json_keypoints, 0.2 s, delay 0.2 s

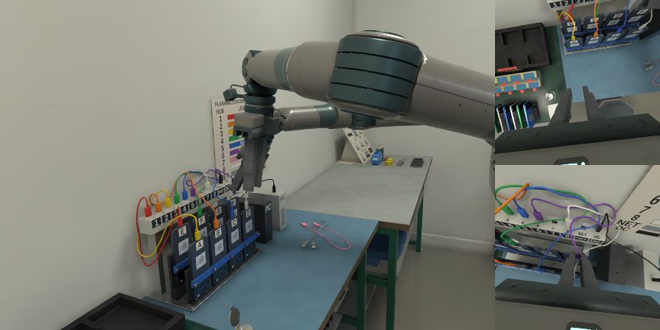R 840 101 245, 53 2 -85, 4 -100 0, 12. L 620 373 347, 14 0 -99, 0 -100 0, 27. Base. Camera 223 1080 566, 49 -85 -21, -87 -49 -5
{"right": {"points": [775.9, 97.6, 346.8, 839.0, 116.5, 245.2, 840.4, 84.5, 245.1]}, "left": {"points": [603.3, 372.9, 465.9, 620.2, 349.7, 347.1, 620.4, 396.6, 347.2]}, "base": [0.0, 0.0, 0.000]}

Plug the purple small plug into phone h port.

{"right": {"points": [786.4, 98.8, 334.5, 849.4, 111.7, 232.6, 850.1, 91.7, 232.5]}, "left": {"points": [603.4, 373.1, 465.8, 620.3, 349.9, 347.0, 620.5, 396.8, 347.1]}}
